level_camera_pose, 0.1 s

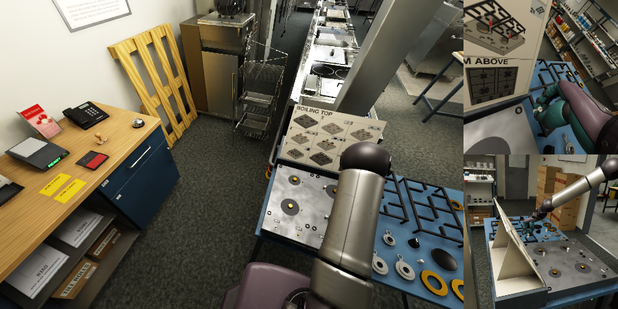R 654 758 478, 0 100 0, 94 0 33, 2, tips 14 37 124, 24 53 125, 6 56 125, -10 43 56, -22 42 51. Base. Camera 886, 0 75 66, 100 0 0
R663689370500600500594500533002t500500500i500500500m500500500r500500500l500500500 B500500500

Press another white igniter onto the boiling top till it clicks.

R657689371500600500594500533000t501511496i499494498m500493497
